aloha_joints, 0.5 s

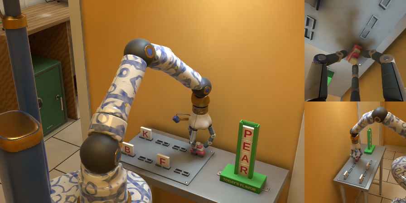R joints -31 50 -30 89 30 49 -28, 573 104 48, 0 0 -100, 95 32 0, 42, tips 0 -30 146, 25 14 145, -24 14 146. Torso joints 540. Camera -435 -804 940, 57 68 -46, 76 -65 -1
[-0.545, 0.871, -0.517, 1.553, 0.529, 0.856, -0.493, 0.30, 0.000, -0.030, 0.146, 0.025, 0.014, 0.145, -0.024, 0.014, 0.146, 0.540]

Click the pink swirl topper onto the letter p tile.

[-0.540, 0.883, -0.508, 1.556, 0.536, 0.836, -0.498, 0.28, 0.000, -0.028, 0.146, 0.024, 0.014, 0.146, -0.023, 0.013, 0.146, 0.540]
